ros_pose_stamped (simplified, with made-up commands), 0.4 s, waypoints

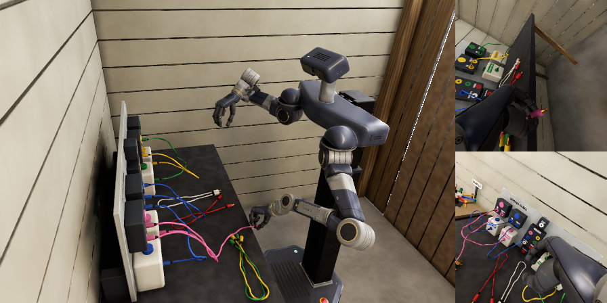R 425 -140 406, 17 22 -96, 95 23 22, 24, tips 15 27 124, 24 66 126, 6 66 125, -10 40 66, -21 39 60. L 328 103 4, 32 7 -94, -42 91 -8, 9, tips 15 -36 124, 24 -60 125, 6 -58 125, -10 -40 62, -21 -39 56. Base. Camera 739 1098 1014, -22 -83 -51, -97 25 2
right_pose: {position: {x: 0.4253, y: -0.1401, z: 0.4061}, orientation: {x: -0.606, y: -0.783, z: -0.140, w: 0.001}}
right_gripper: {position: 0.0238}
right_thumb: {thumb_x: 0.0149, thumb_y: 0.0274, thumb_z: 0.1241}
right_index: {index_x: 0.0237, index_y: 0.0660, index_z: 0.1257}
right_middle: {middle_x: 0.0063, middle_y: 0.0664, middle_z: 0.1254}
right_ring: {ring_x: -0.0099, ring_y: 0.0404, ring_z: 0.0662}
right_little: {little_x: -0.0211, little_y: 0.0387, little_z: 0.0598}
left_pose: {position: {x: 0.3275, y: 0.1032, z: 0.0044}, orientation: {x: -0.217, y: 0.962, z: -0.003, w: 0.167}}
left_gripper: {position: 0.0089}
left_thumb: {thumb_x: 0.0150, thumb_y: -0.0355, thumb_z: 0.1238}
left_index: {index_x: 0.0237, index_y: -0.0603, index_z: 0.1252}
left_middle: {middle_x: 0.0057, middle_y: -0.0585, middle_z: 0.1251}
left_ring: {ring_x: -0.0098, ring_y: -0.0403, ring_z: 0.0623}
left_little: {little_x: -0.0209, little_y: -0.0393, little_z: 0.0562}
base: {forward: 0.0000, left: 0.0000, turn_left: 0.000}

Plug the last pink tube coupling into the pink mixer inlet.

right_pose: {position: {x: 0.4254, y: -0.1403, z: 0.4061}, orientation: {x: -0.606, y: -0.783, z: -0.140, w: 0.001}}
right_gripper: {position: 0.0240}
right_thumb: {thumb_x: 0.0150, thumb_y: 0.0272, thumb_z: 0.1241}
right_index: {index_x: 0.0237, index_y: 0.0661, index_z: 0.1256}
right_middle: {middle_x: 0.0063, middle_y: 0.0665, middle_z: 0.1254}
right_ring: {ring_x: -0.0099, ring_y: 0.0405, ring_z: 0.0656}
right_little: {little_x: -0.0208, little_y: 0.0386, little_z: 0.0597}
left_pose: {position: {x: 0.3279, y: 0.1035, z: 0.0520}, orientation: {x: -0.217, y: 0.962, z: -0.003, w: 0.167}}
left_gripper: {position: 0.0000}
left_thumb: {thumb_x: 0.0169, thumb_y: -0.0503, thumb_z: 0.1191}
left_index: {index_x: 0.0223, index_y: -0.0527, index_z: 0.1233}
left_middle: {middle_x: 0.0058, middle_y: -0.0504, middle_z: 0.1222}
left_ring: {ring_x: -0.0098, ring_y: -0.0404, ring_z: 0.0581}
left_little: {little_x: -0.0209, little_y: -0.0398, little_z: 0.0532}
base: {forward: 0.0001, left: 0.0002, turn_left: 0.000}
